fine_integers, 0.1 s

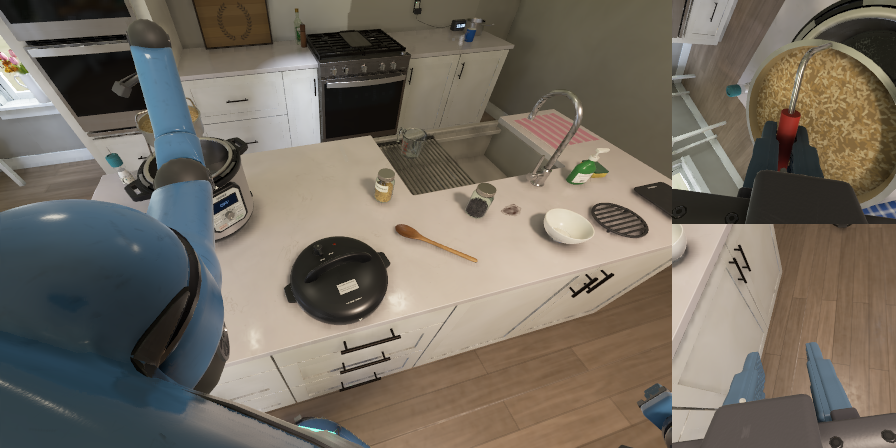R 481 -404 1144, 69 -32 -65, -42 -91 0, 40. L 487 847 1355, 13 57 -81, -18 -79 -59, 15. Base. Head 32 48. Camera 98 43 1715, 57 35 -75, 53 -85 0
48089,-40413,114444,26320,-5874,12198,4045,48694,84703,135497,-25018,2818,-891,1451,0,0,0,5579,8403

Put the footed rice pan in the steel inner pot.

48039,-40514,114431,26325,-5882,12206,4045,48552,84614,134052,-24993,2813,-901,0,8,2,1,5574,8403
